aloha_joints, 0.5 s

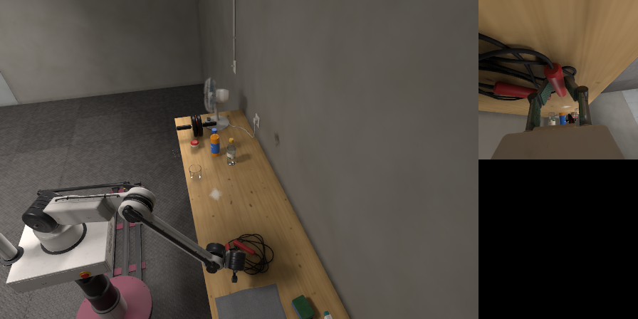R joints 114 74 137 32 102 71, -153 -745 883, 57 -2 -82, 2 100 0, 26. Torso joints 492. Base. Camera -886 -572 2241, 71 -20 -67, -26 -96 1
[1.982, 1.285, 2.399, 0.567, 1.785, 1.245, 0.21, 0.492, 0.000, 0.000, 0.000]

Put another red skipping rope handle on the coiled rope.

[1.983, 1.285, 2.399, 0.566, 1.786, 1.246, 0.38, 0.492, 0.000, 0.000, 0.000]
